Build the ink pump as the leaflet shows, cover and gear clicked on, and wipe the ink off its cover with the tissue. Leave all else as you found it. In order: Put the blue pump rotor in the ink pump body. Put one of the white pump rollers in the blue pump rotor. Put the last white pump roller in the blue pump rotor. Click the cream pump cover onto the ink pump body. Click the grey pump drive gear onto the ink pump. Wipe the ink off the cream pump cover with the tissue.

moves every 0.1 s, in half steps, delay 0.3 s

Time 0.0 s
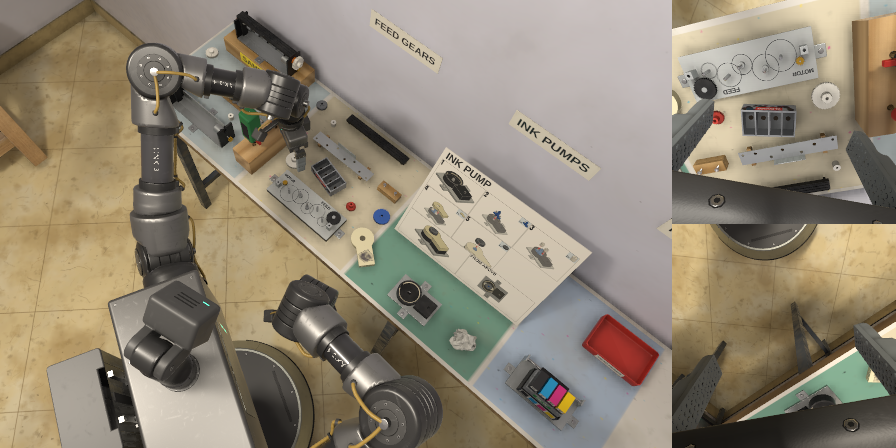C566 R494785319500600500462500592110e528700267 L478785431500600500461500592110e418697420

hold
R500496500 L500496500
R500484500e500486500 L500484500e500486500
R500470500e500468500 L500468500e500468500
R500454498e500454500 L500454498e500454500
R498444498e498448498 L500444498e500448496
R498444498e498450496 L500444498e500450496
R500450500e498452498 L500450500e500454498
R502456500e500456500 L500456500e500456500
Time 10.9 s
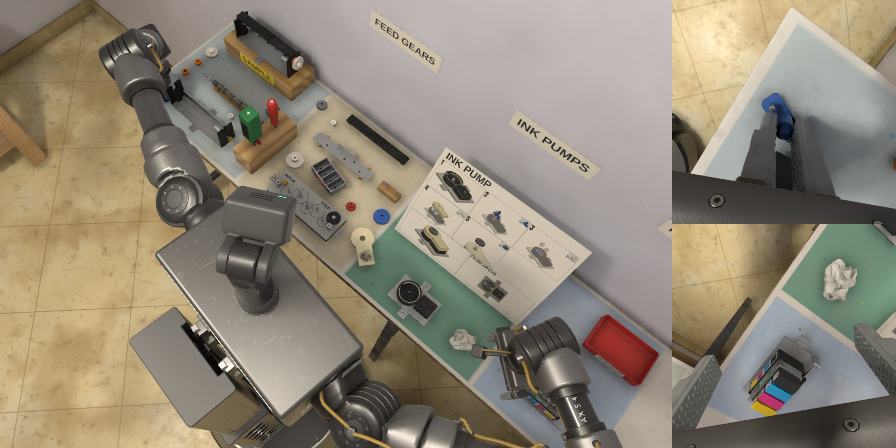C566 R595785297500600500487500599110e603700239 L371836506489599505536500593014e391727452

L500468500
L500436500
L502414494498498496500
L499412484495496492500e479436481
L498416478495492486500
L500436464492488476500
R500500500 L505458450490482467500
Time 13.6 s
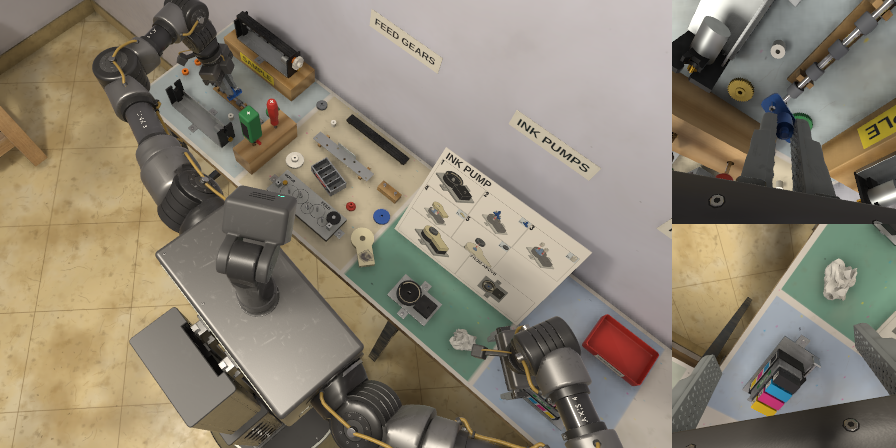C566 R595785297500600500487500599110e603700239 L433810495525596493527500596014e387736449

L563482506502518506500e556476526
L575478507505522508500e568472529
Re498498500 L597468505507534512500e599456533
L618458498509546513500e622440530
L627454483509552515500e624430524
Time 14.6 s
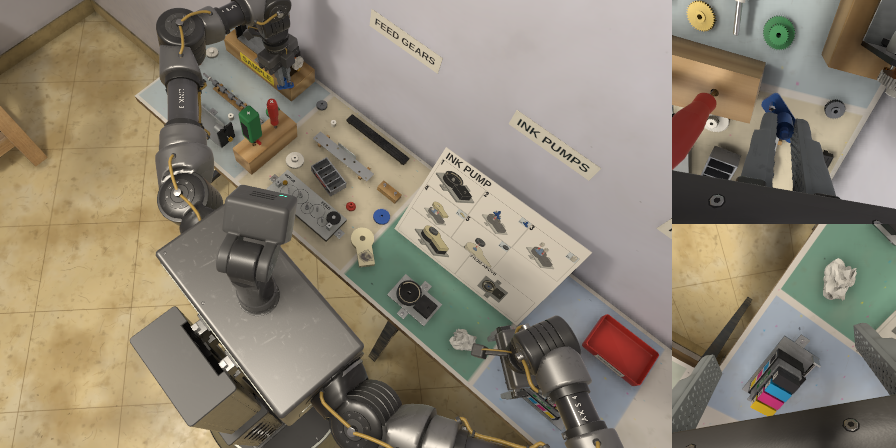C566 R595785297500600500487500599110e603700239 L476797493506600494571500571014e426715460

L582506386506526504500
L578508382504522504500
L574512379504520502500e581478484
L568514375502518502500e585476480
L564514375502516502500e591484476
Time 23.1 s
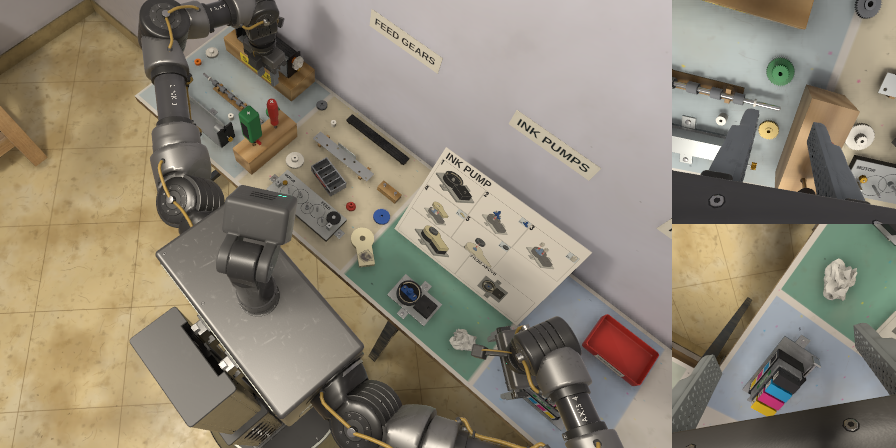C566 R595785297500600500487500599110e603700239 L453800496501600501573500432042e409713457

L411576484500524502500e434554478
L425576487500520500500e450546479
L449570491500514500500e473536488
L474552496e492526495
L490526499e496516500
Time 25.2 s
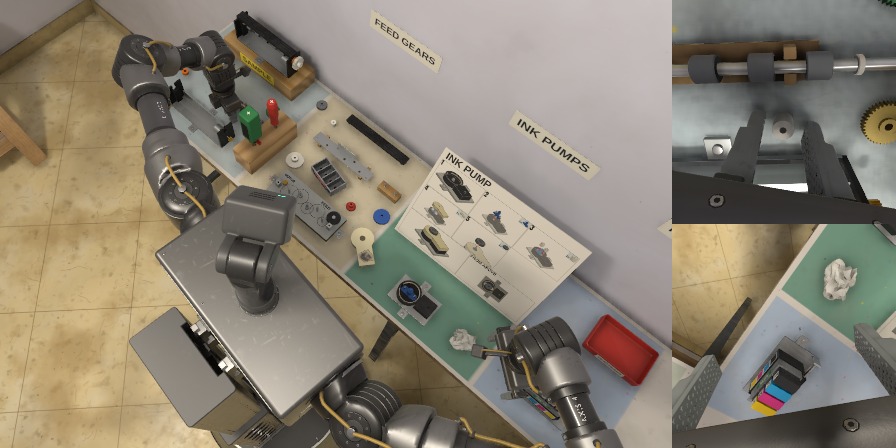C566 R595785297500600500487500599110e603700239 L427838492500600500555500416032e394733453

hold
hold
L500466500
L502432500
L512402501
L522394502
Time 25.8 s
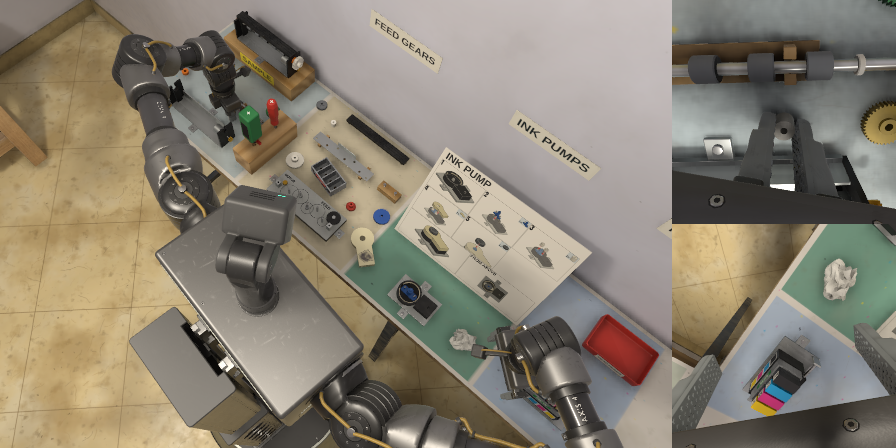C566 R595785297500600500487500599110e603700239 L427837492500600500555500416016e393733453

L544396505500502502500
L567406509498504502500
L587418512498506502500
L597428513498506500500e576454527
L603432511500506500500e586442524
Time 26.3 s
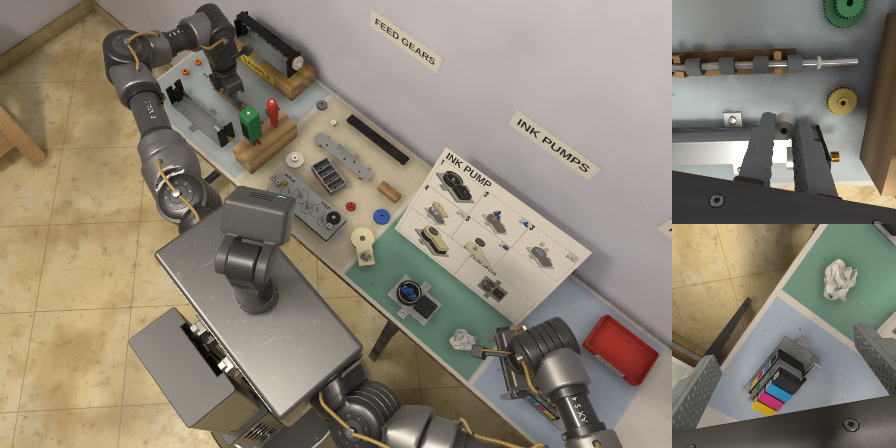C566 R595784297500600500487500599110e603700239 L434812493501600501554500416016e393726452

L601436507500506500500e585442518
L604444493500510500500e583446512
L603454475500514500500e577452507
L601466455500518500500e564462504
L596478437500520500500e556474502
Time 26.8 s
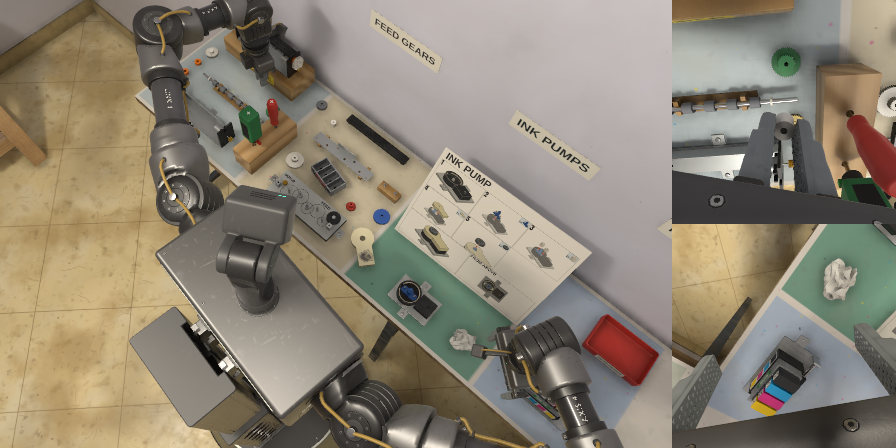C566 R595785297500600500487500599110e603700239 L459796495500600500549500413016e413714458

L591488424500522498500e554476500
L586494416500524498500e552472496
L580500410500524500500e552476496
L574506405500524500500e554484496
L571512401498524500500
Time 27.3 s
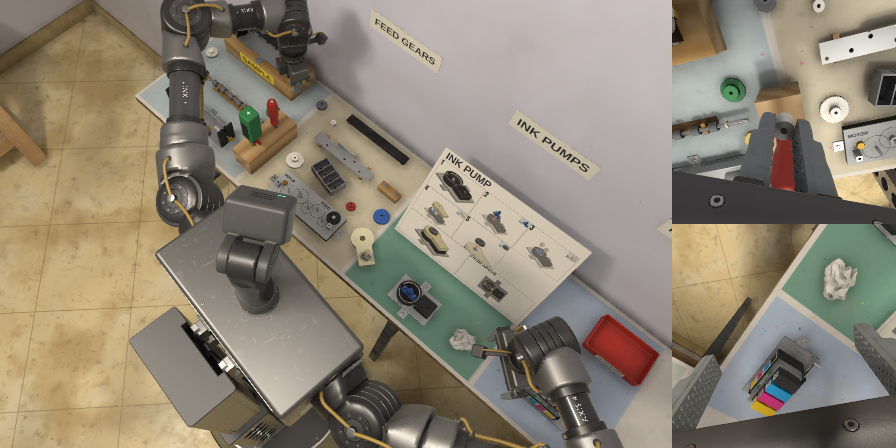C566 R595785297500600500487500599110e603700239 L482791480500600501533501405016e427706458

L567514401498526500500
L563514401498526500500
L561516400500526498500
L559520396500524498500
L557522396500524500500e583498482
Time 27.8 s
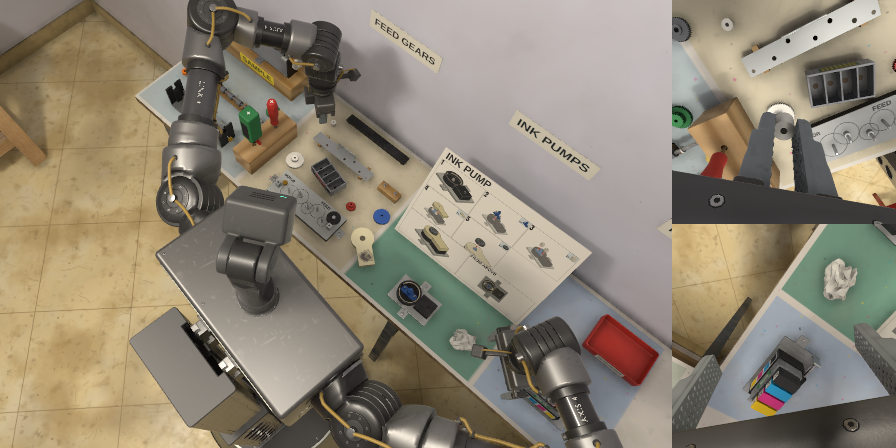C566 R595785297500600500487500599110e603700239 L500793456500600501512501401016e443704457

L555522396498526500500
L555522396498526500500
L553522396498524500500
L553522394500524500500
L553524396500526498500
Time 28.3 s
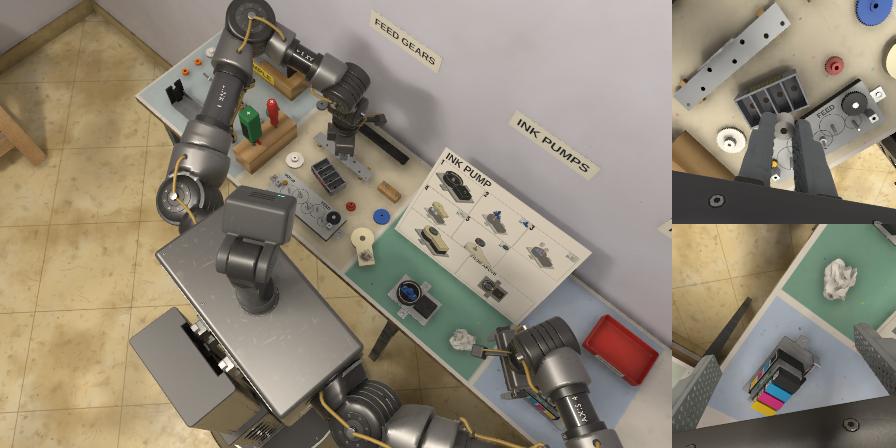C566 R595785297500600500487500599110e603700239 L514799431500600501490501400016e463705453

L555524394500526498500e597512447
L555522396500526500500e596510439
L555522394500524500500e596514431
L553522394500524500500e589516428
L553524394500526500500
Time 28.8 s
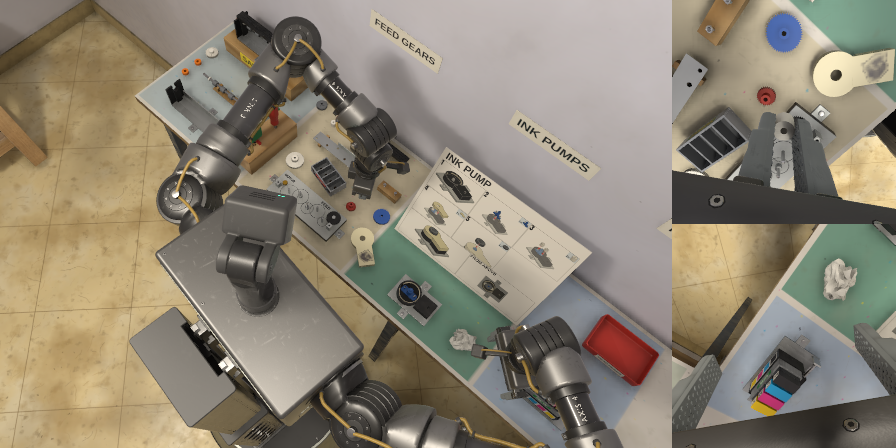C566 R595784297500600500487500599110e603700239 L528804405500600501469501405016e487708441

L553524396500526500500
L553524396498526500500
L553524394498524498500
L553526396500524498500
L549534402500524498500
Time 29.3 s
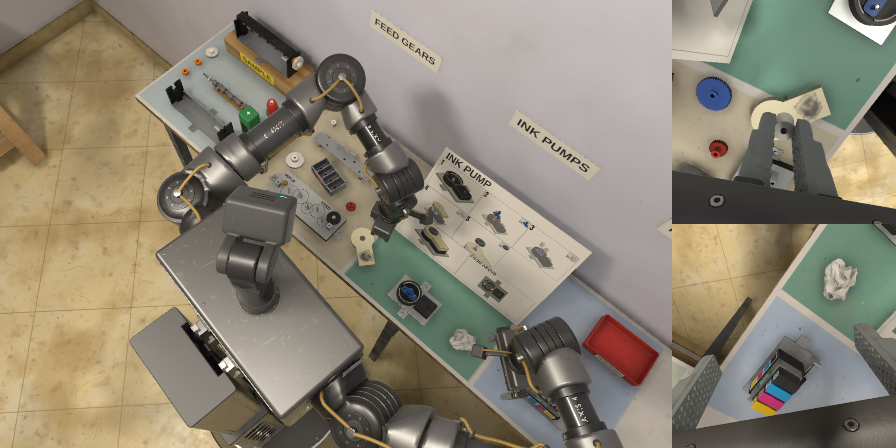C566 R595785297500600500487500599110e603700239 L541810380500600501450500414016e508713422

L546544411500522500500
L534550438500516500500
L519550463
L507532487500504498500
L502514498
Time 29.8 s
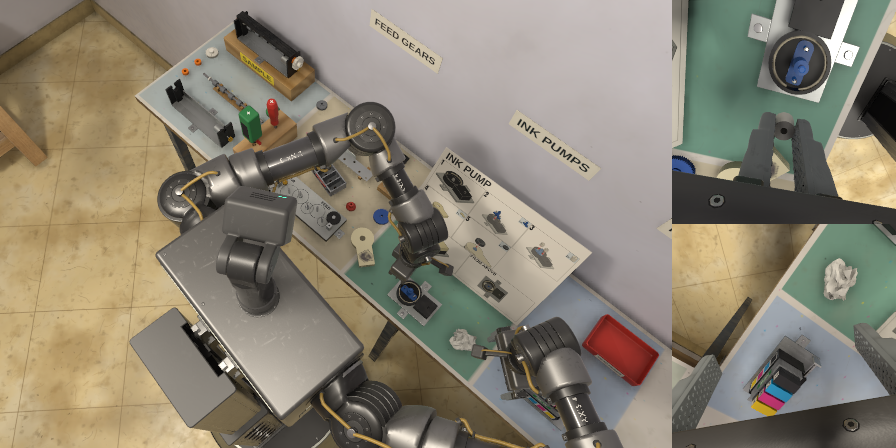C566 R595785297500600500487500599110e603700239 L553820357499600500434500425016e521721400

hold
hold
hold
L500508500
L500518502
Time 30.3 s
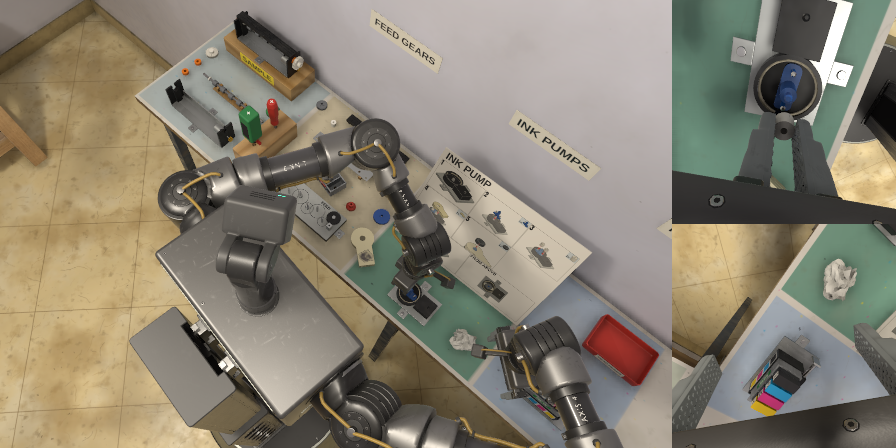C566 R595784297500600500487500599110e603700239 L554824355500600500433500426016e522724398

L500524502
L500520502
L500518500
L500518498
L500520500
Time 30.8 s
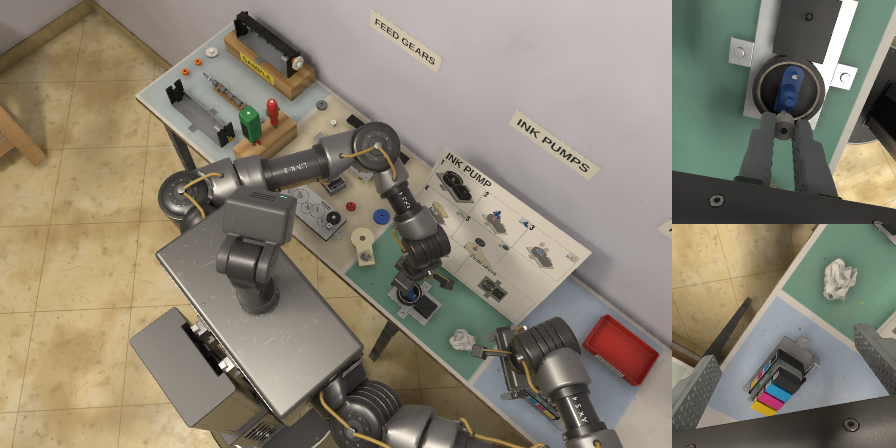C566 R595785297500600500487500599110e603700239 L554828356500600500433500426016e523727398

L500520500
L498520502
L498518500
L500510500
hold
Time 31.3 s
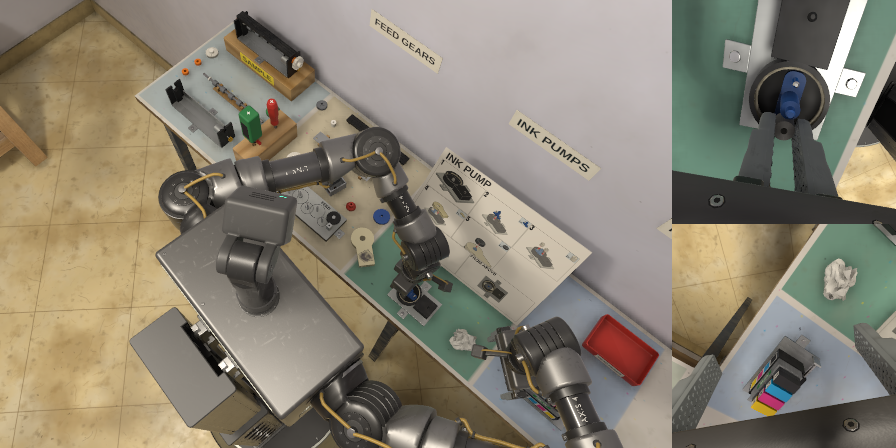C566 R595785297500600500487500599110e603700239 L554832356500600500433500426016e523731397

L500502500
hold
hold
L500502500500500500511
hold
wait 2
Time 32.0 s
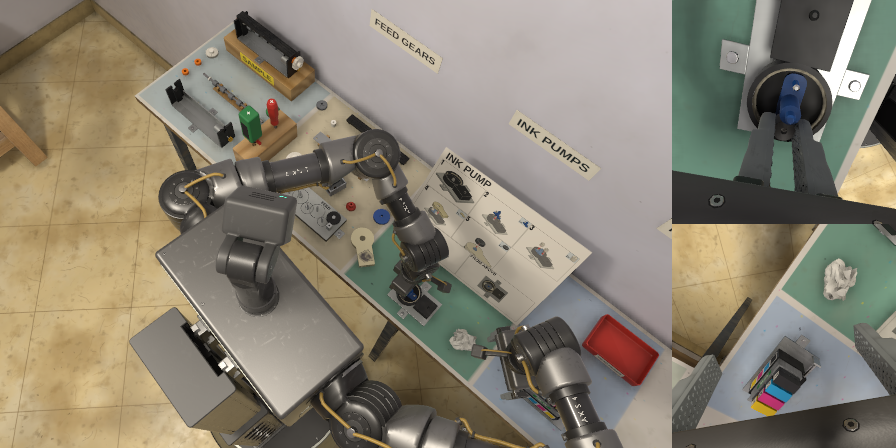C566 R595785297500600500487500599110e603700239 L554833356500600500433500426016e523732397

hold
hold
L498482500
L498452502
L491428521500500500515
L475424552
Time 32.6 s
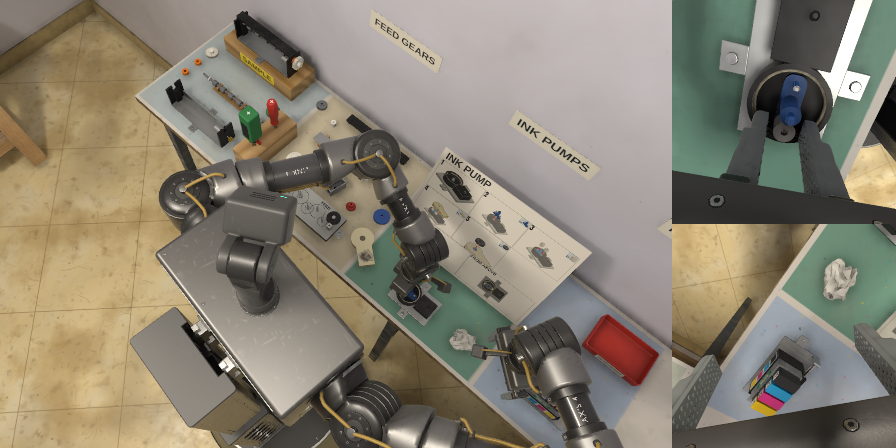C566 R595785297500600500487500599110e603700239 L554834356500600500433500426027e523731397

L461442581
L453464601
L449486610
L448496612
L449500608
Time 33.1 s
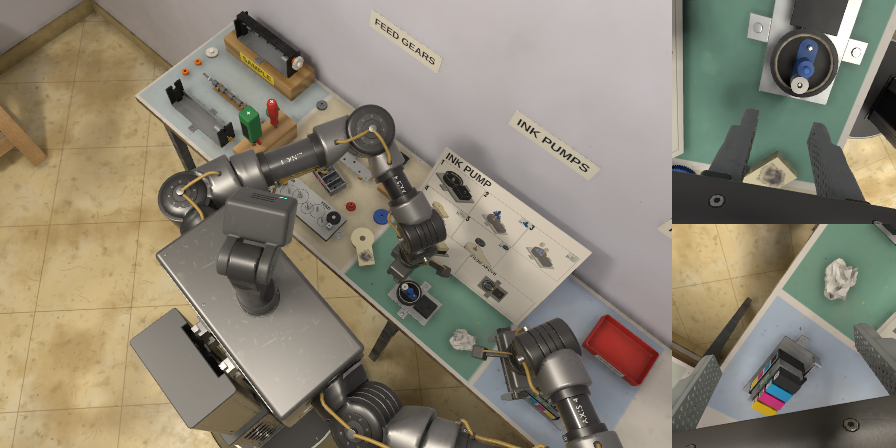C566 R595785297500600500487500599110e603700239 L549819366501600501433501426042e516719412

L451500610
L453500609
L455500611
L456500615
L460500613
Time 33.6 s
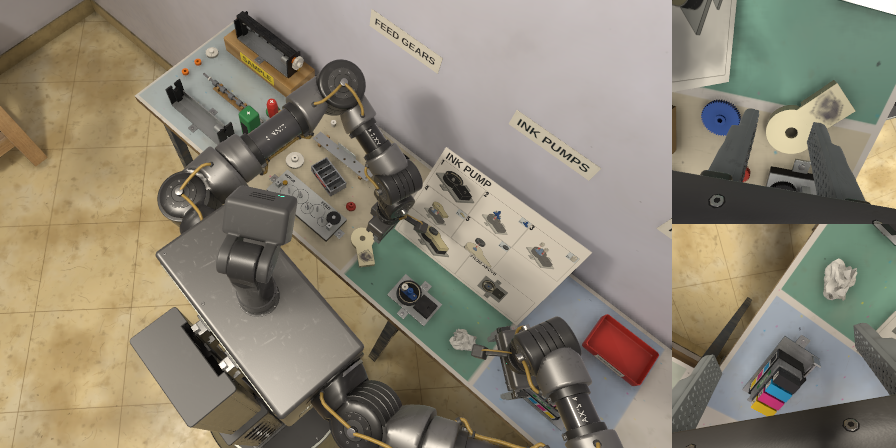C566 R595785297500600500487500599110e603700239 L537818393500600500433500426042e499717434

L460500615
L462498613e425488545
L464498615e428490539
L466500617e434492533
L466500617
